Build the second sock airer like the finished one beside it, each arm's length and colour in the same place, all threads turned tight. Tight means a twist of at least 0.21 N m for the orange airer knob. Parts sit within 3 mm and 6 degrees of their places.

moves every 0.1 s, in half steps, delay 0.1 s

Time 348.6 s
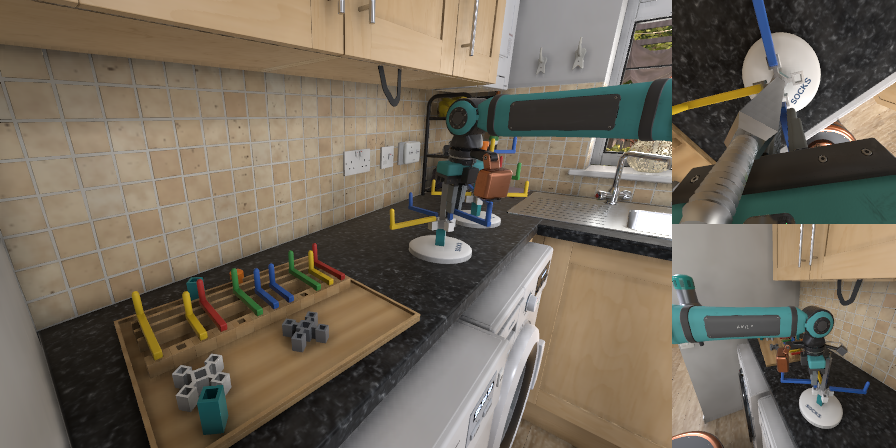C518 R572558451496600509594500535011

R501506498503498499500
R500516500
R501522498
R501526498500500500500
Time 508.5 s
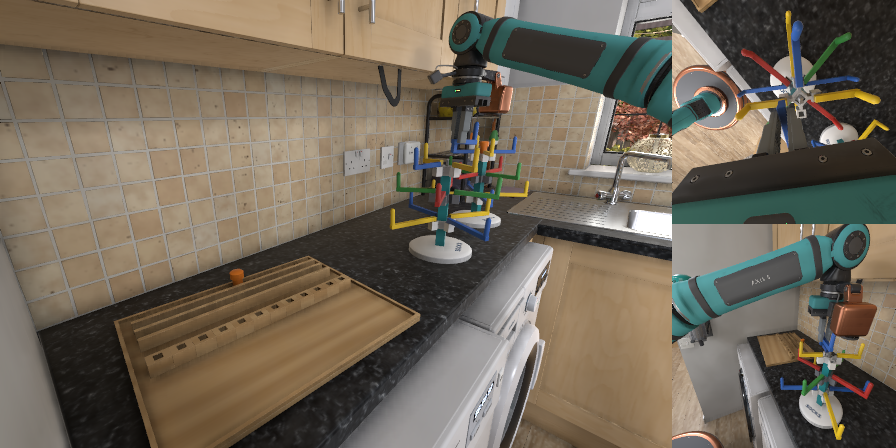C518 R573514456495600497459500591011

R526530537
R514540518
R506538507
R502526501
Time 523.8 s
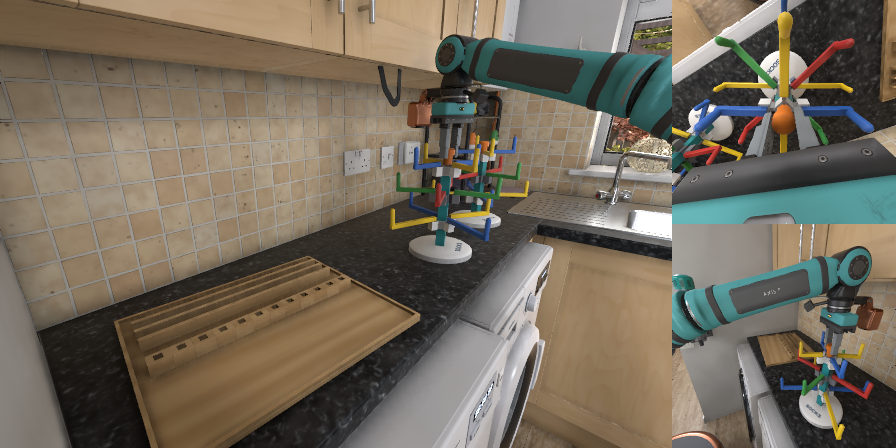C518 R569524460499600501417500444028

hold
hold
R502498497500520500500
R502498497500544500500
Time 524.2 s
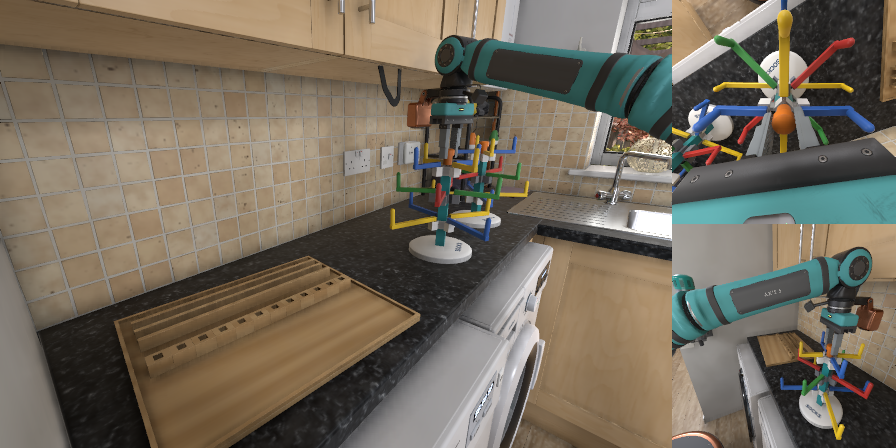C518 R569525460499600500417500444028

R502498497500578500500
R502498497500604500500
R502498496500622500500
R503498497499630502500
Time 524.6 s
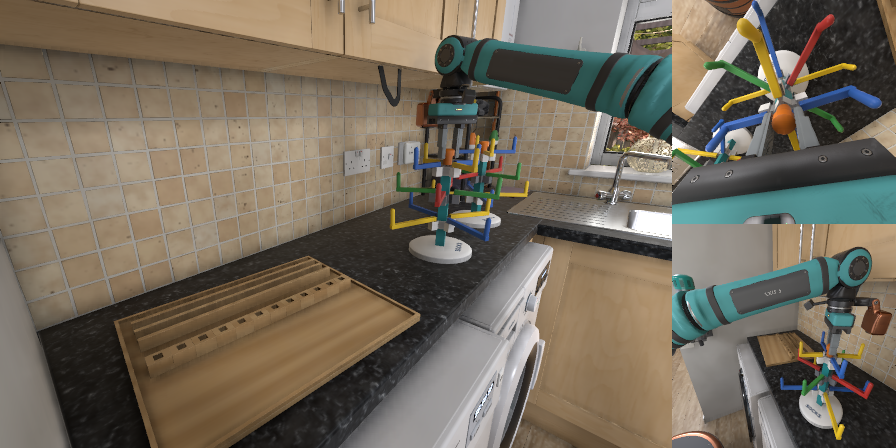C518 R569525460499600501402500481028

R502498496500634502500
R502498496498634502500
R503496495499636502500
R503496497499636503500
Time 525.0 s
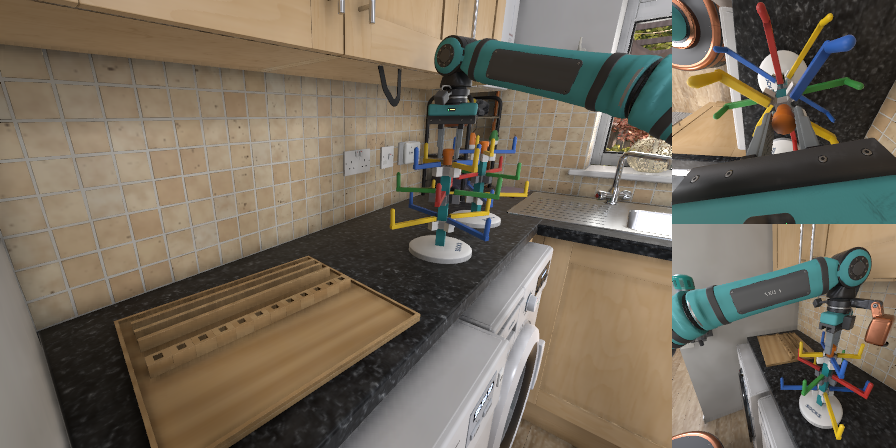C518 R569525460500600501413500549028

R502496496499636503500
R501496496500636503500
R502496497501636503500
R502496496499632502500
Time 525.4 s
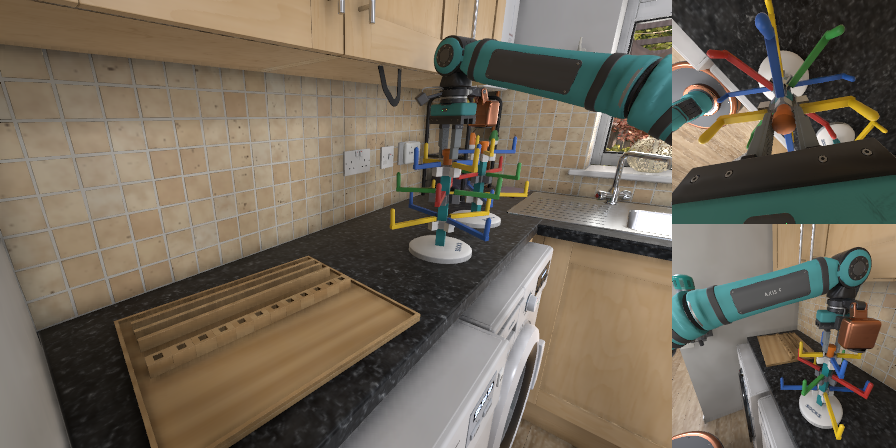C518 R569525460500600501467499594028

R503496497500616502500
R502496496500592502500
R504496496500560502500
hold
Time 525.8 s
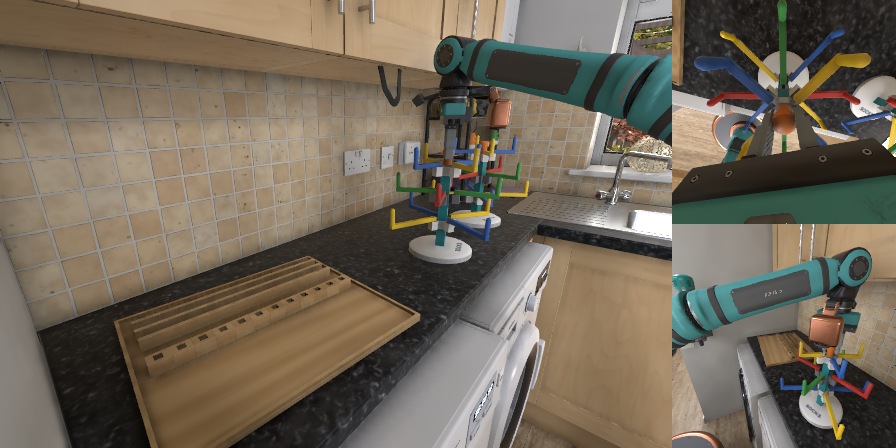C518 R568525460500600500526500597028

hold
hold
hold
hold
R502496495501500502513
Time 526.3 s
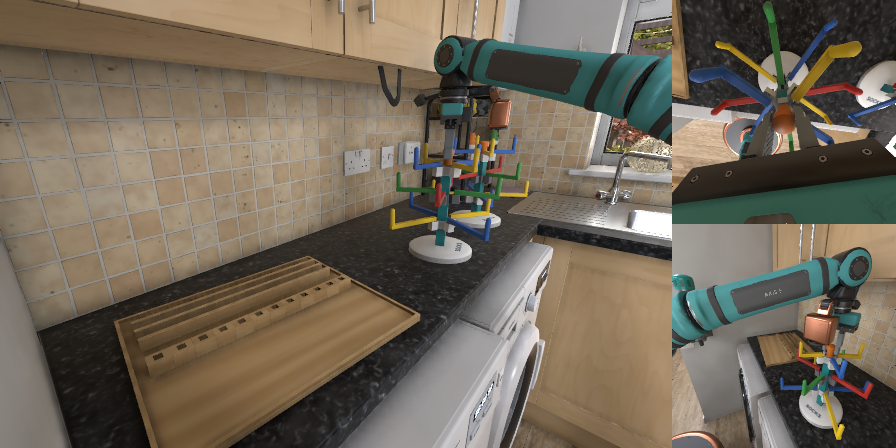C518 R569525460500600500535499594028

hold
hold
hold
R501500502500490500500
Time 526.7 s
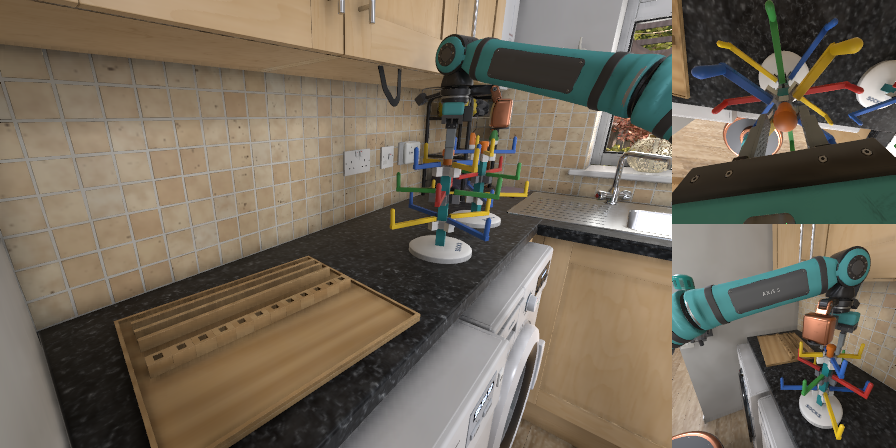C518 R569524460499600501535499594041

R502498499500472500500
R502498499500442500500
R501498497500410500500
R501498498502386500500
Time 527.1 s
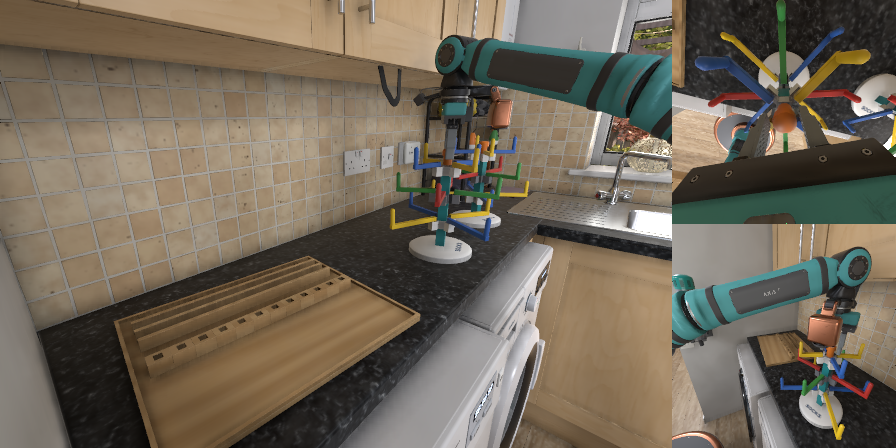C518 R569525460499600500518500598041

R502498498502374500500
R502498498502368500500
R500498498502366498500
R501498498501366498500
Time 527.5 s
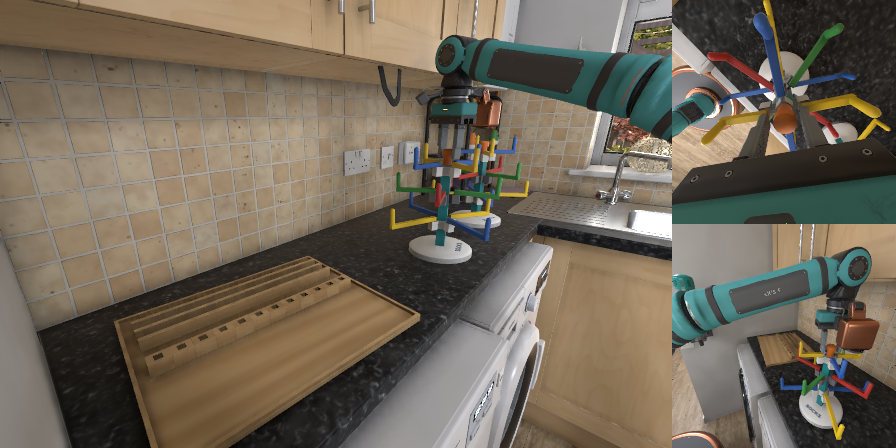C518 R569525460499600500453499588041

R501498498501366498500
R501498499501366499500
R502498499502366499500
R501498497502366499500
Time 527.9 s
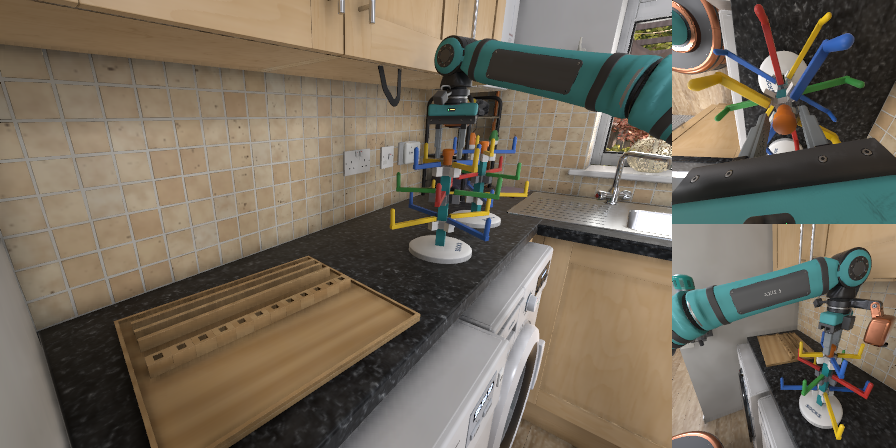C518 R569525460500600500406500535041

R501498498500366500500
R502498498500376500500
R502498498500396500500
R502498499500426500481
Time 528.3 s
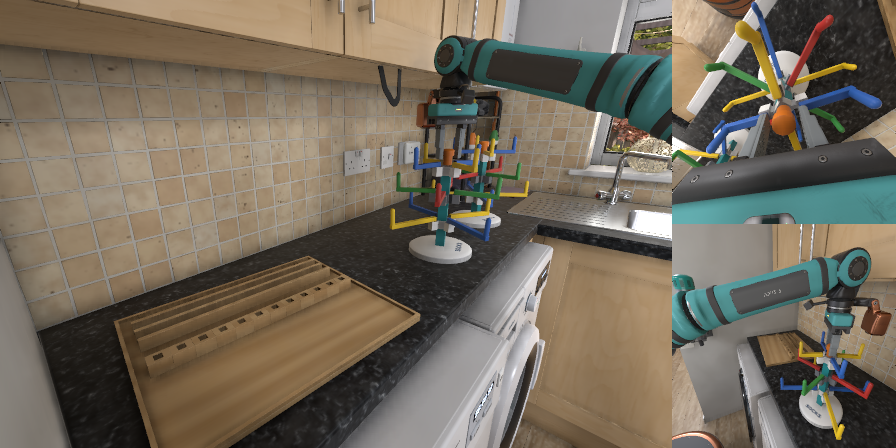C518 R569525460500600500406500467041

R503496499500456500500
hold
hold
R501496498502510501500
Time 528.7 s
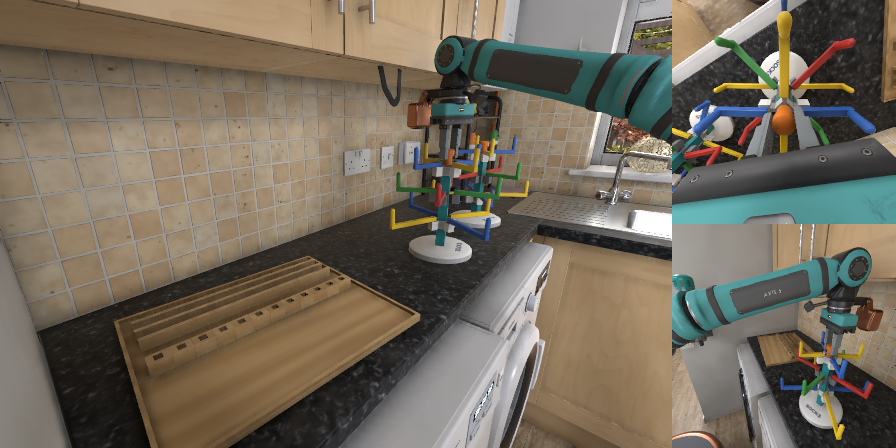C518 R569525460500600500417500444028

R501496498502530501492
R501496498499560502500
R501496498499590502500
R501496498499614502500
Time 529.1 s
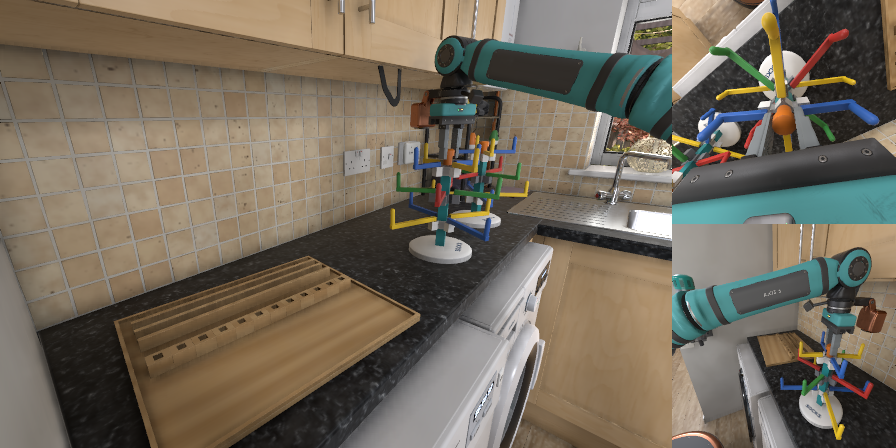C518 R569525460500600500409500460028

R501496498499626502500
R502496498500632502500
R502496498500634502500
R502496498500634502500
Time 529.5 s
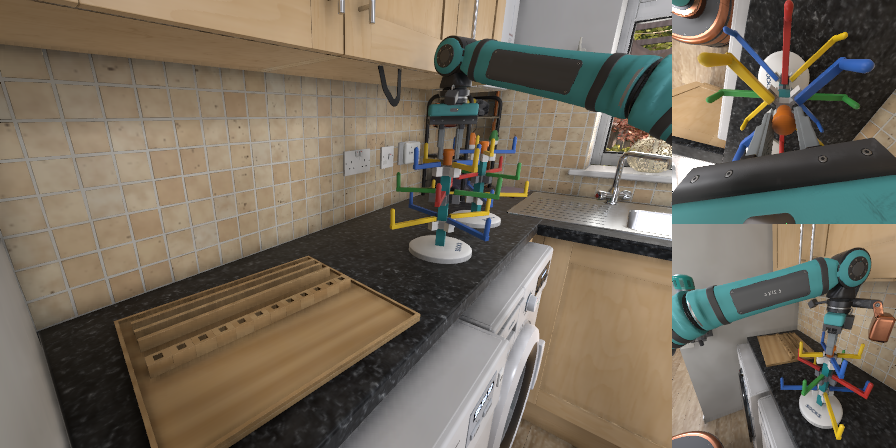C518 R568525460500600500403500525028

R503496497501634502500
R503496498499634503500
R503496497500634503500
R504496498500634503500
